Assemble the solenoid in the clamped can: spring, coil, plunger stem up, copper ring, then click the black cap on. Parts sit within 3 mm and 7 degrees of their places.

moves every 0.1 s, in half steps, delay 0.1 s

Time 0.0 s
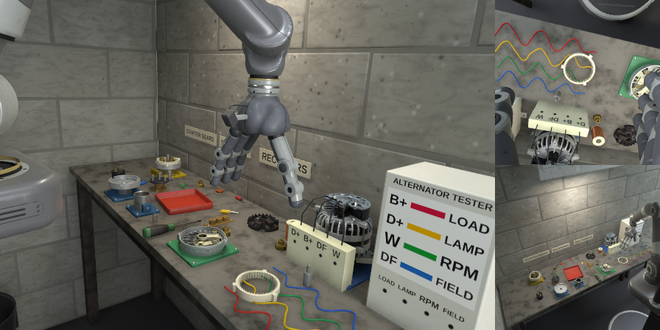C515 R509556420500600500426500567152t500408676i530590678m500590678r470590678e431430398

hold
B505500503
B517500512
B532501523
B545501533
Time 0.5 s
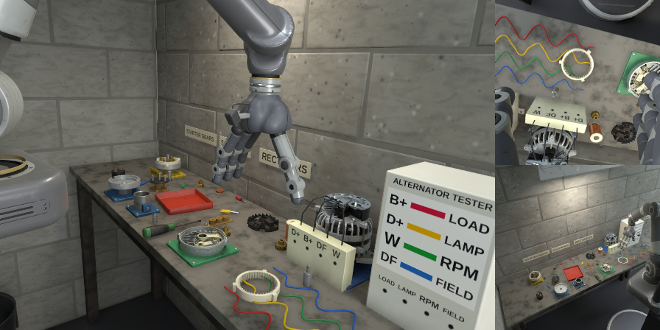C515 R511556425500600501424500565152t500408676i530590678m500590678r470590678e433430401

R502502506 B552502537
B553502538
B548502534
B538501526
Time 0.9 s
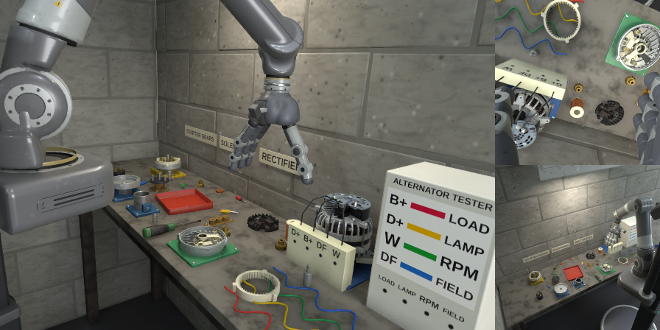C515 R519557457500600500417500556152t500408676i530590678m500590678r470590678e443430423

B524500516
R499498494
hold
hold
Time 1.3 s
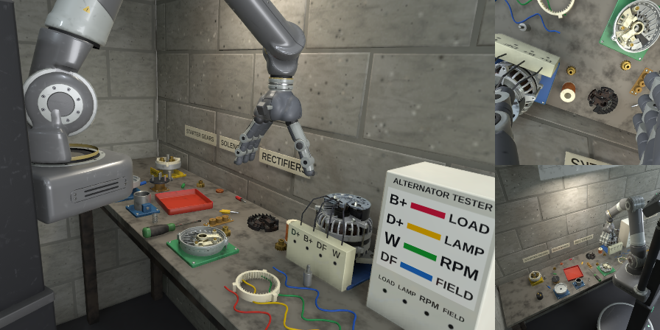C515 R521557469500600500415500553152t500408676i530590678m500590678r470590678e448430434

hold
hold
hold
hold
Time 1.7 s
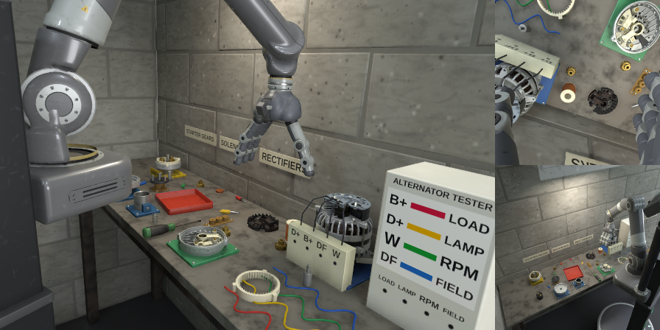C515 R521557469500600500415500553152t500408676i530590678m500590678r470590678e448430434

hold
hold
Ri500504499r500504499
Ri500514494r500514494
Ri500522488r500522488
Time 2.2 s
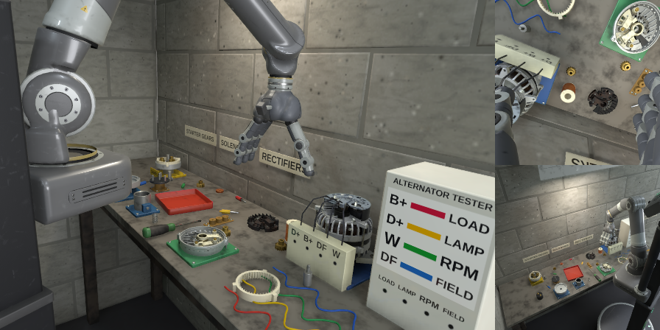C515 R521557469500600500415500553152t500408676i530593677m500590678r470593677e448430434

Ri500520488r500520488
Ri500516489r500516489
Ri500515489r500515489
Ri500511491r500511491
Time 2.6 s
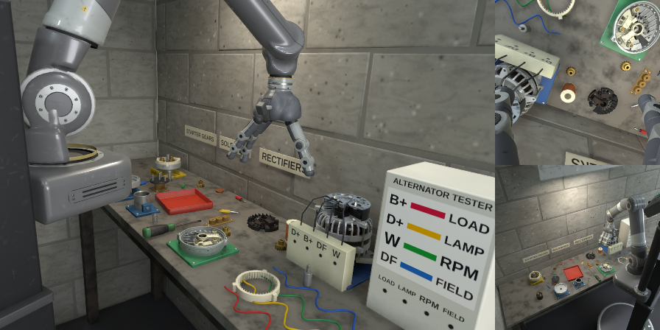C515 R521557469500600500415500553152t500407676i530614666m500590678r470614666e448430434

hold
Rt500502500m500499500
R492502506t500510500m500490500
R479504516t500512500m500488500
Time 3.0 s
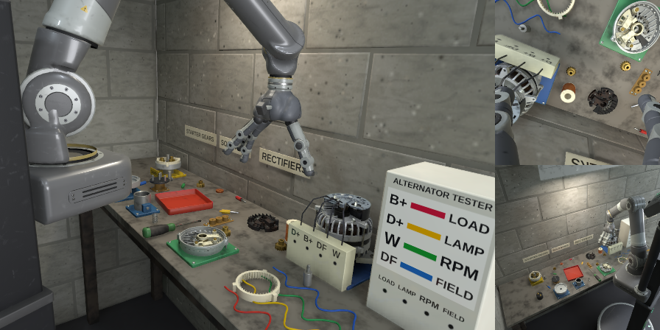C515 R521557469500600500415500553152t500408676i530624657m500590678r470624657e448430434

R461508529500494500500t500511499m500489499
R444512542500488500500t500509499m500490499
R431516550500484500500t500507500m500489500
R421518557500482500500t500507500m500488500
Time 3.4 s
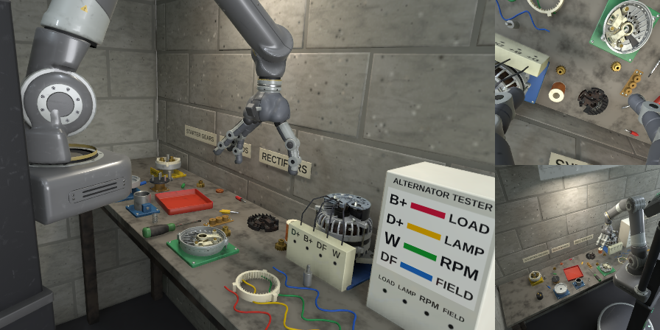C515 R513558475500600500413500549131t500421676i530625657m500575678r470625657e445429435

R418518561500480500500t500507500m500488500
R419518562500478500500t500507500m500488500
R420518560501478502500t500507500m500488500
R419518558501478502500t500508500m500488500
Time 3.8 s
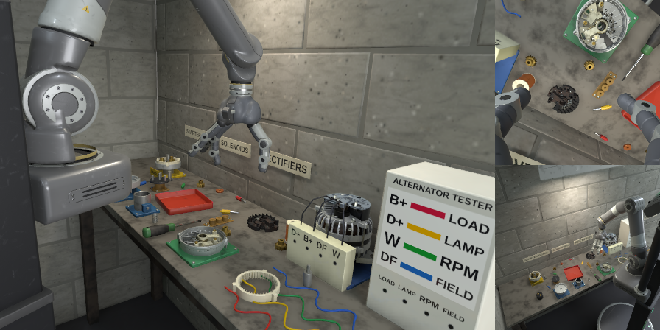C515 R495562488501600500407501536108t500429676i530625657m500561678r470625657e440429437

R419518558501478502500t500509500m500488498
R416518557500478500500t500509500
R412518552500478500500t500510500m500495498
R410518549501478502500t500510499m500497497
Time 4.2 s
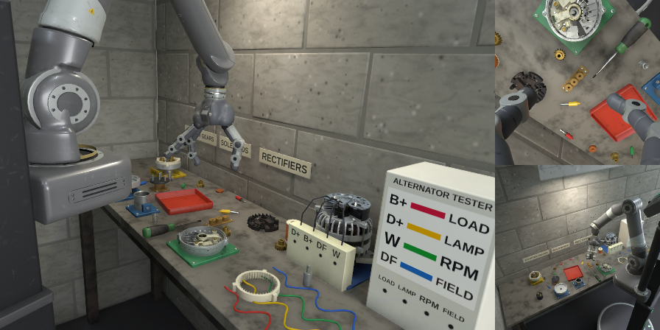C515 R477567500500600499402501519086t500438676i530625657m500547677r470625657e437429442

R413516541501478502500t500510500
R414514534501478502500t500509498
R417512521503482501500t500501500m500497499
R424508507501486502500t500507500i500496503m500488498r500496503
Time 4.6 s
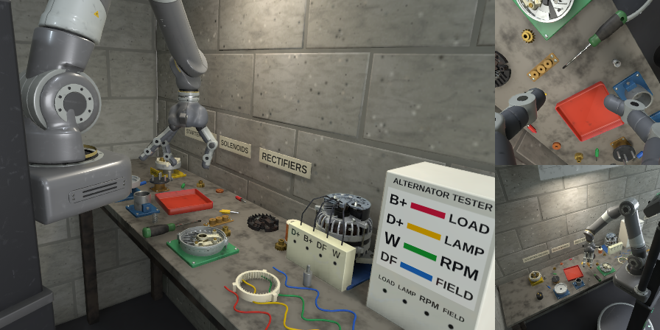C515 R458570510500600499400500503072t500448676i530625657m500544674r470625657e434430446

R428506496501488502500t500504496i500500501m500501500r500500501
R430506487t500509499i500498502m500493499r500498502
R440504486500498500500t500500499i500502498m500506501r500502498
R458502491t500500498
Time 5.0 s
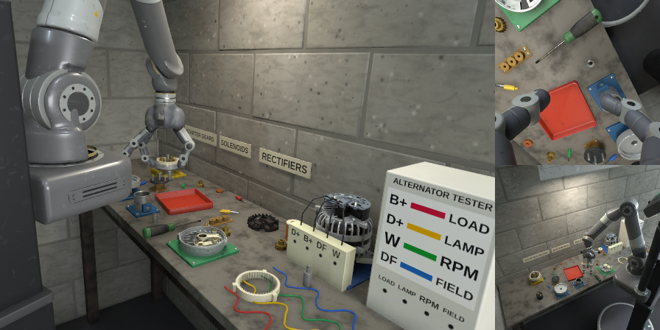C515 R441572510500600500400500494061t500454674i530623658m500539673r470623658e429429446

R478502495m500506501
R493502499
hold
R500500500
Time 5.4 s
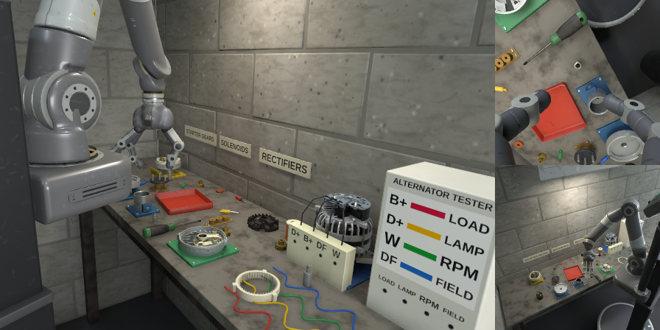C515 R435572508500600500400500494065t500455672i530624657m500543674r470624657e427428445

Rt500501498m500499498
R500510500t500506492m500490486
R500522500t500511487m500489487
R500542500t500509495i500499501m500496500r500499501
R500560500t500498501i500501500m500504502r500501500
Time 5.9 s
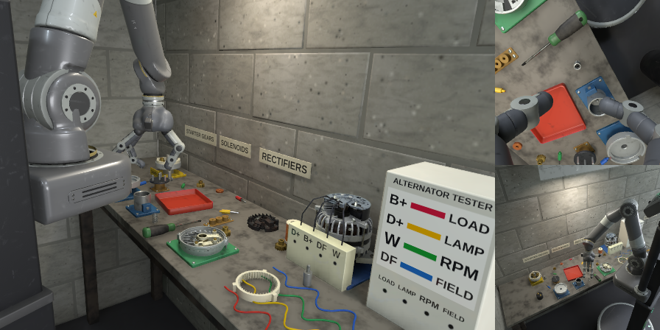C515 R435575508500600500400500494051t500460665i530624657m500534663r470624657e428429447

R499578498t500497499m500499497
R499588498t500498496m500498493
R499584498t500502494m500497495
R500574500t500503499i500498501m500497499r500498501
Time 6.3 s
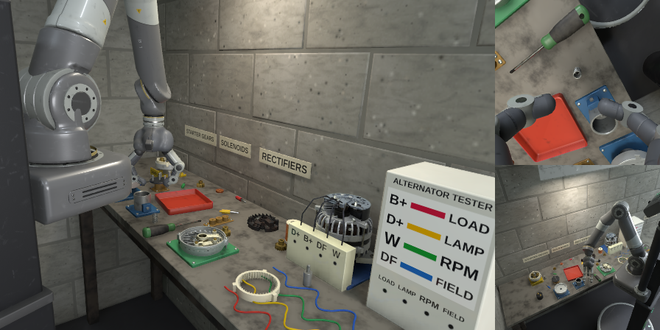C515 R435591508500600499400500494048t500462661i530626656m500533662r470626656e433436461

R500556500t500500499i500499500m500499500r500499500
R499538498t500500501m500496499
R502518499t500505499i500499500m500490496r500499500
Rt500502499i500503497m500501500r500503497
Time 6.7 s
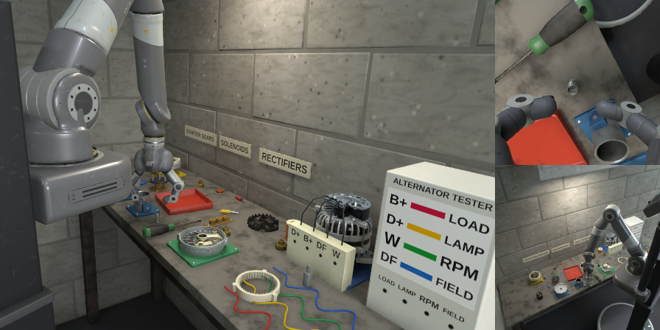C515 R435604508500600499400500494045t500463659i530620661m500531660r470620661e435443472

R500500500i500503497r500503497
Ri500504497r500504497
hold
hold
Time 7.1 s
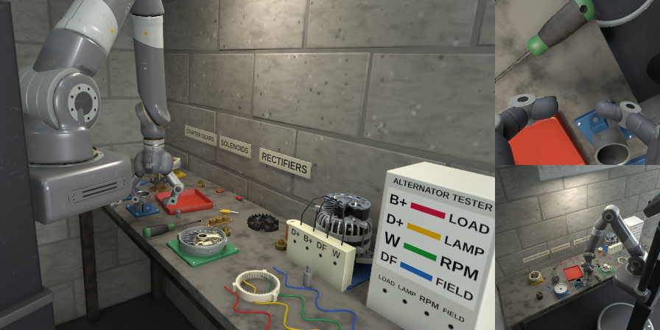C515 R435605508500600500400500494042t500466658i530617664m500531660r470617664e435444473

R508498503500494500500i500505496r500505496
R518498509500488500500i500505496r500505496
R529500519500478500500e521508501
R541502527500464500500e534512502
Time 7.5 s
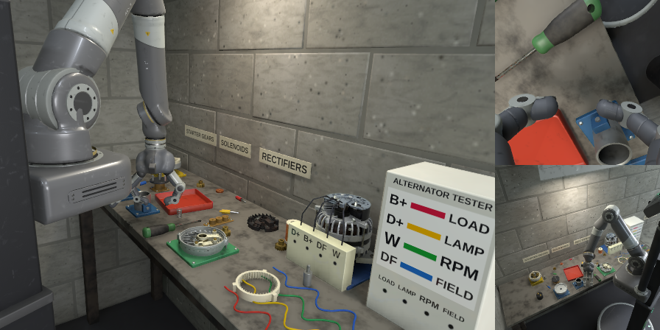C515 R437605509500600500401500489043t500466658i530623659m500532660r470623659e436444472

R547502529500456500500i500502498r500502498e544514499
R549500528501456502500e545514497
R540498523502468499500e536510496
R526500517502482499500e523508498
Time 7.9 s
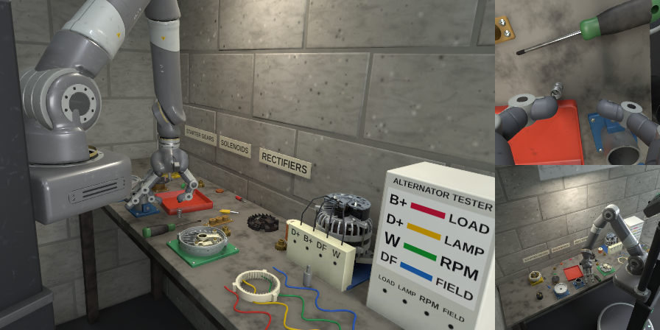C515 R446605515500600500408499460043t500465658i530623659m500532660r470623659e445447472

R513500509500492500500
hold
hold
R505510502t500503500i500502498m500498500r500502498
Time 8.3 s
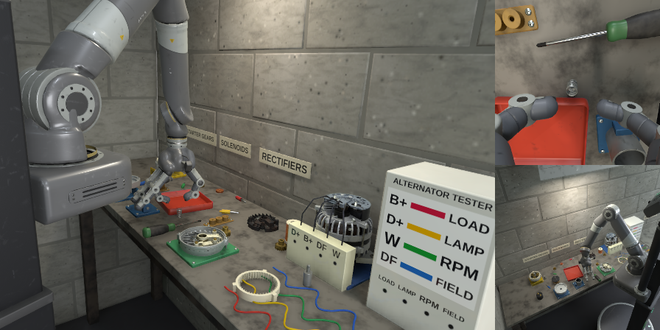C515 R450605518500600500412500452043t500465658i530623659m500532660r470623659e448448472

R509520505t500506500m500495500
R506526504t500506500
R504524503t500505500m500495500
R500522500m500495500
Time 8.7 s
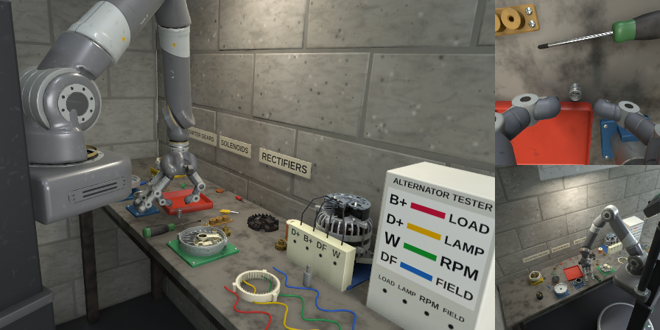C515 R451609518500600500412500452035t500470658i530622659m500528660r470622659e450451475

R500518500t500503500m500495500
R500510500t500498500m500499500
Rt500503498i500501499m500494497r500501499
Rt500502500i500503497m500499500r500503497
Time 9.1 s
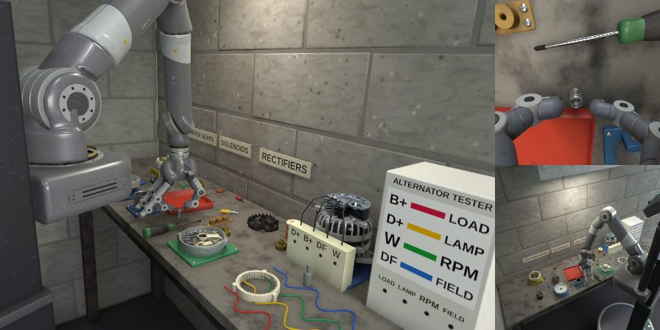C515 R451612518500600500412500452028t500472658i530622660m500524660r470622660e450453477

Rt500503499i500502498m500495498r500502498
Rt500502501i500504497m500499502r500504497
Rt500504500m500496501
R499502498m500497501
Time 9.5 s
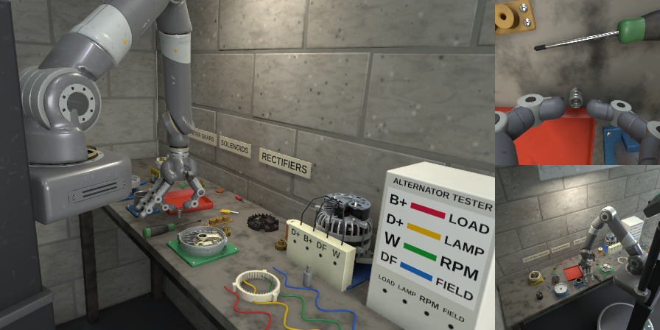C515 R451612518500600500412500452022t500474657i530621660m500520659r470621660e450453477

Rt500505500m500495500
Rt500504500m500495500
Rt500504500m500495500
Rt500504500m500495500
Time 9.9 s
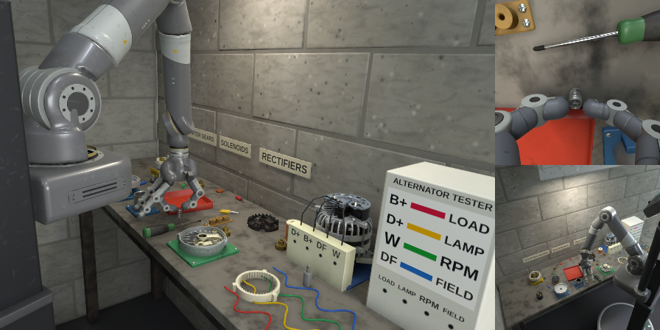C515 R451613518500600500412500452012t500479658i530625657m500515660r470625657e450453478

Rt500504500m500495500
Rt500500499i500499501m500498499r500499501
Rt500501498i500493506m500496497r500493506
hold
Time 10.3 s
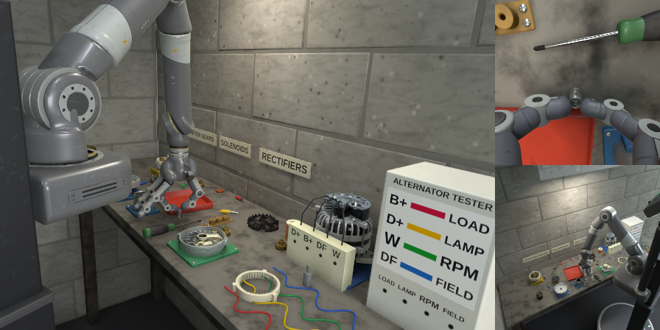C515 R451612518500600500412500452009t500481659i530625657m500513661r470625657e450453477

Rt500504499i500492506m500495498r500492506
Rt500504499i500492506r500492506
R500498500i500492506r500492506
R500488500i500492505r500492505
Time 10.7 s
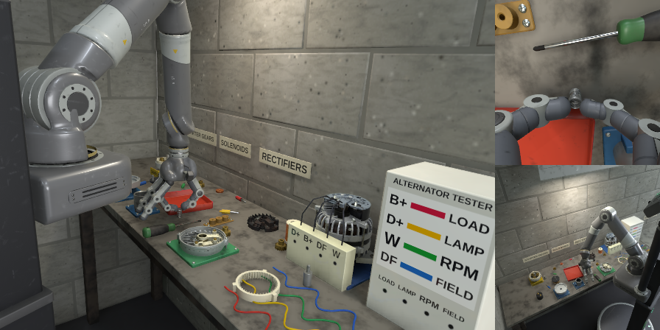C515 R451612518500600500412500452009t500480658i530616664m500513660r470616664e450453477

R500474500i500492505r500492505
R501454497
R500440500i500495503r500495503
R496434502
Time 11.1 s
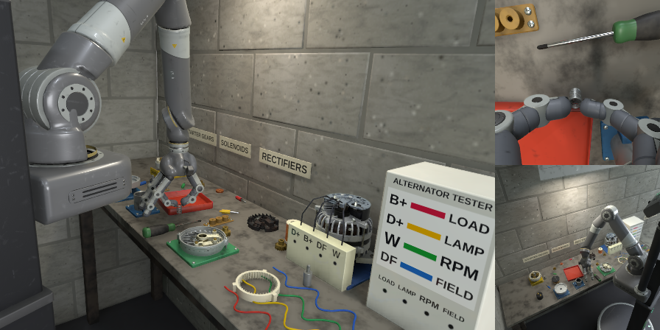C515 R451607518500600500412500452009t500480658i530606670m500513660r470606670e449449473

R492438502
R483448506500502500500
R473460508500506500500
R461472512498508501500
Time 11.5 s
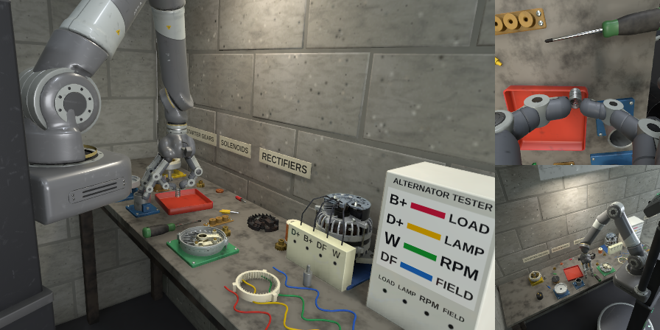C515 R449593519500600501412500453009t500480658i530603672m500513660r470603672e446442464

R450480517498508501500
R440488522500510500500
R428496525500512500500
R419500525500514500500
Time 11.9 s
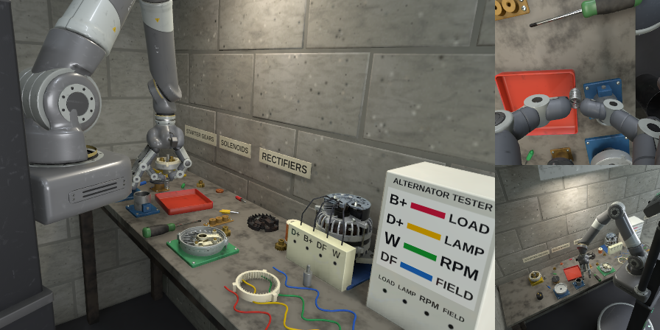C515 R439589522500600500409500459009t500480658i530603672m500513660r470603672e440439464

R419502525500512500500
R433510523500508500500
R452520516501504502500e473514528
R473528508501502502500e483516526
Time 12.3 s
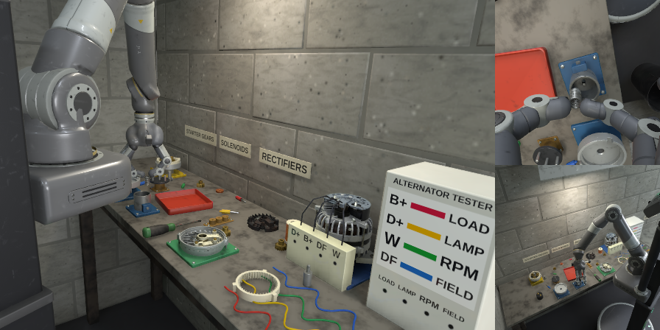C515 R422589528501600500406501467009t500480658i530603672m500513660r470603672e432441470

R488528503
R496518502
hold
hold
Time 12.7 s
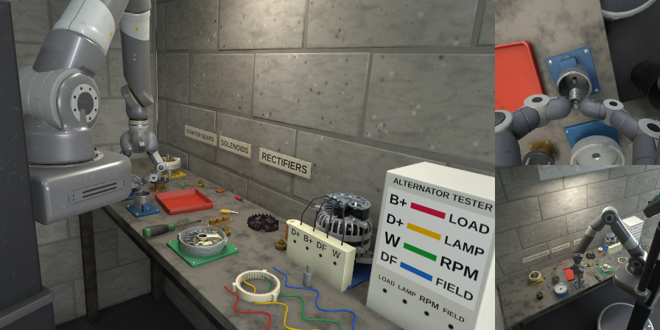C515 R418595529500600500405500468009t500480658i530603672m500513660r470603672e430444475

hold
R504510498
R504522498
R504528498
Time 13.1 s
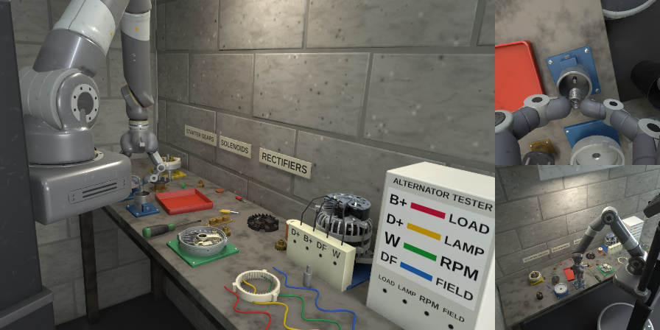C515 R418596529500600500405500468009t500480658i530603672m500513660r470603672e430444475

R502526499
R500524500
R500522500
R500514500
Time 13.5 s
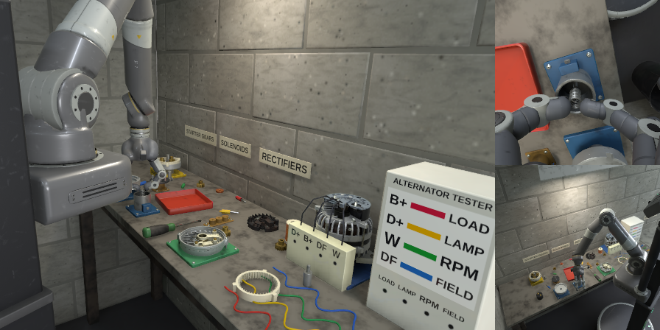C515 R419602529500600500405500468009t500480658i530603672m500513660r470603672e430448479

hold
hold
hold
Rt500503499m500496498
Rt500501499m500499499
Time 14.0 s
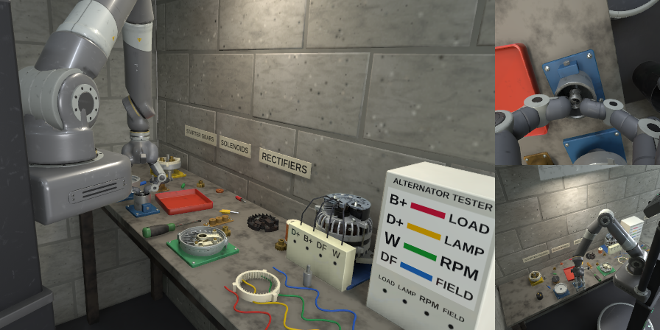C515 R419603529500600500405500468009t500480658i530603672m500513660r470603672e430449480

Rt500499500m500501500
Rt500497500m500502500
Rt500496500m500504500
Rt500499500i500510494m500505500r500510494
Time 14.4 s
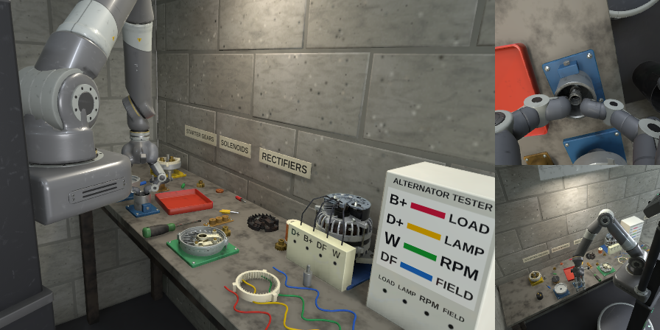C515 R419603529500600500405500468010t500480658i530603672m500513660r470603672e430449480

Ri500515490r500515490
Ri500516489r500516489
Ri500512491r500512491
Ri500508494r500508494
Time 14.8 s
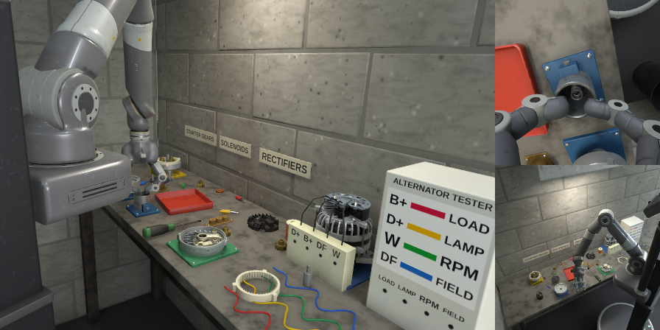C515 R419603529500600500405500468016t500479658i530618662m500518660r470618662e430449480

hold
Ri500502498r500502498
hold
R500498500t500497500m500504500
R500484500t500488501i500503497m500512500r500503497
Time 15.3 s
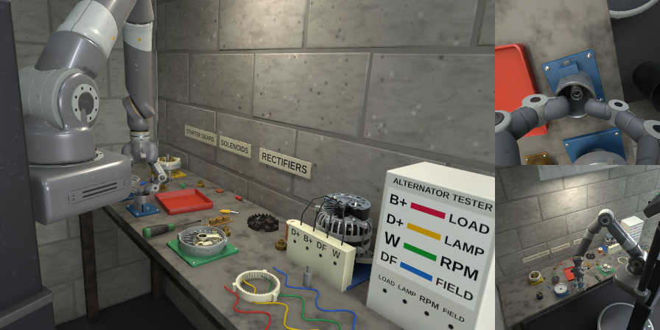C515 R419603529500600500405500468016t500479658i530622659m500518660r470622659e430449480

R502466499t500483504m500520506
R509450496t500483506
R523446492m500510504
R550462485500502500500
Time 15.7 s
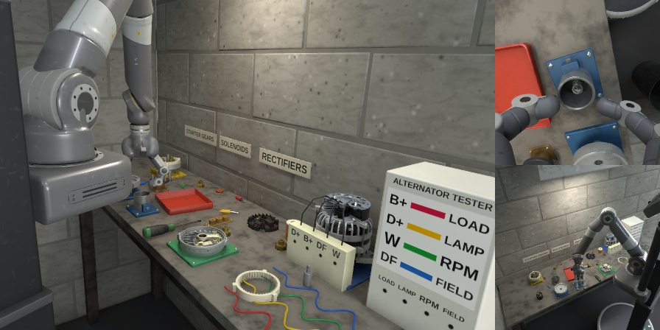C515 R420595528500600500405500468050t500463662i530622659m500537666r470622659e431443473

R575482476498506501500t500498501
R591496468498508501500
R599500467499508503500
R601502466501510502500t500500499
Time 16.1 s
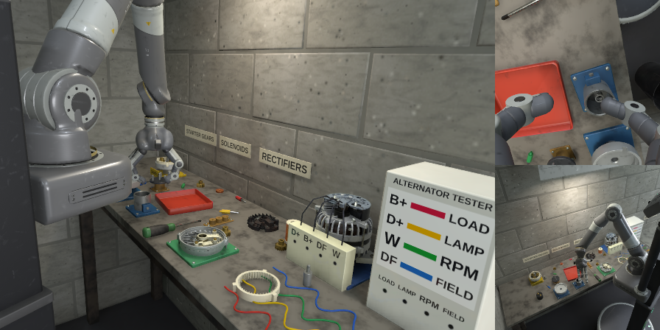C515 R434591523500600500404500471056t500459665i530622659m500538666r470622659e438441467

R601502466500510500500
R599500467498510501500
R599500467498510501500
R601502466500510500500
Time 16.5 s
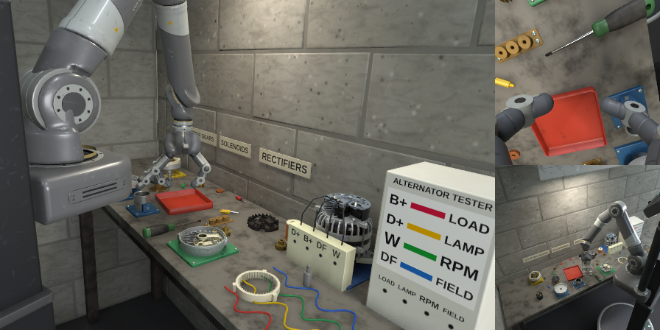C515 R459592515498600500402498479056t500459664i530622659m500538666r470622659e451441460

R601502466500510500500e538506478
R601500466500510500500e539508479
R601500466500508500500e543510478
R601502466498508501500e544514477
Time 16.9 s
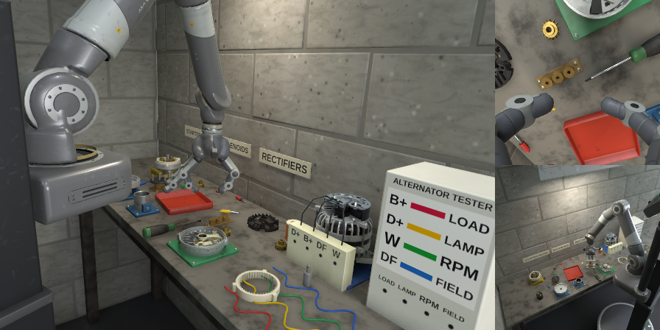C515 R478592509497600500401497485056t500460664i530622659m500538666r470622659e458442456

R599502467500510500500e543518478
R599500467500510500500e542518476
R599500467500510500500e543520478
R601502466500510500500e543524480
